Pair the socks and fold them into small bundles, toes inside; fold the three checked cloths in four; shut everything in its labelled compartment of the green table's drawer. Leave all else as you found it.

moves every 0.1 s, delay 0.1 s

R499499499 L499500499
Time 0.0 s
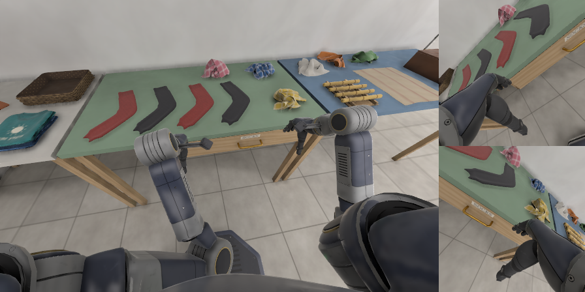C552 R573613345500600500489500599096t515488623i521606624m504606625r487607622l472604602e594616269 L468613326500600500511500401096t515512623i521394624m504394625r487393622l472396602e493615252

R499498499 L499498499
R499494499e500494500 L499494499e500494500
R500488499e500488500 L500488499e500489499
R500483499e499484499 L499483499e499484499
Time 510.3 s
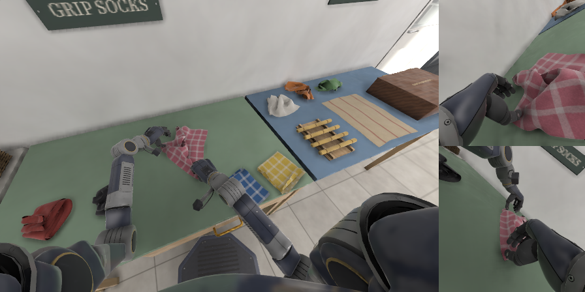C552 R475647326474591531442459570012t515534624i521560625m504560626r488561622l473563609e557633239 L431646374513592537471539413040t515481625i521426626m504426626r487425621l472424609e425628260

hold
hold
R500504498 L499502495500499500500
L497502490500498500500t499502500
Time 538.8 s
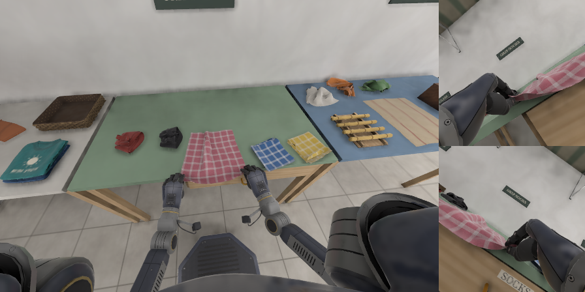C552 R527649331473556578481417553000t513542624i523552626m506551626r487547622l472549609e591614221 L459649322502556583498583444000t513449620i518442626m504449624r488450620l472449610e446618193

Lr500501500
hold
Lr501501500
Lr501501500
R500498500e503498503 L500498500
R500493500e503493503 L500492500e498493500
R499485500e501485501 L500485499r500501500e498485500
R499477499e500479499 L499478499e500479499
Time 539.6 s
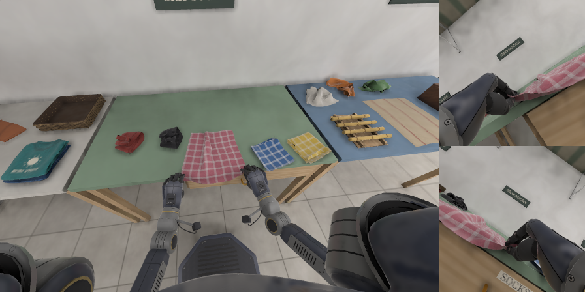C552 R527649331473556578481417553000t513542624i523552626m506551626r487547622l472549609e592614221 L459649322502556583498583445000t513449620i518442626m504449624r489452620l472449610e446618193

R499473499e500477497 L499474499e501477498
R500474499e500478497 L500474499e500478499
R500477500e500479499 L500478500e500479499
R500480500e500480500 L500480500r500501500e500480500
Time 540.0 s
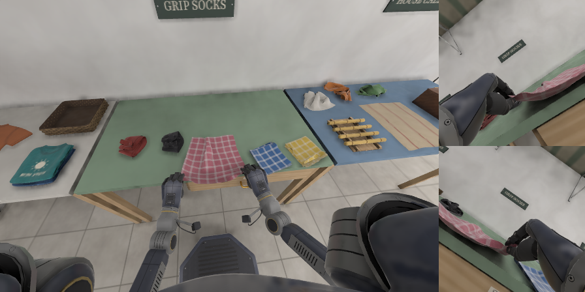C552 R527647331473556578481417553000t513542624i523552626m506551626r487547622l472549609e592613221 L459647321502556583498583444000t513449620i518442626m504449624r489452620l472449610e446618192

R500481500e500480500 L499480500e500480500
R499484499e500481502 L500484499e499481501
R499491499e500486503 L500492499e499486502
hold
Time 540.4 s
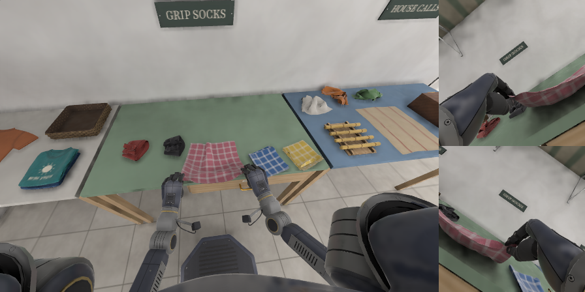C552 R527648331473556578481417553000t513542624i523552626m506551626r487547622l472549609e592613221 L459648321502556583498583444000t513449620i518442626m504449624r489453620l472449610e446618192

Lr500501500
hold
hold
hold
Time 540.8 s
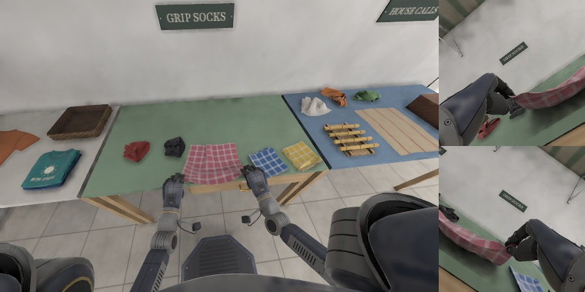C552 R527649331473556578481417553000t513542624i523552626m506551626r487547622l472549609e592614221 L459649321502556583498583444000t513449620i518442626m504449624r489454620l472449610e446618193

R500493502498500500500 L499493503498500500500
R500485505496500500500 L498485506495501499500
R500478508493500500500 L498478509493502498500
R500474509492500499500 L498473511492503498500
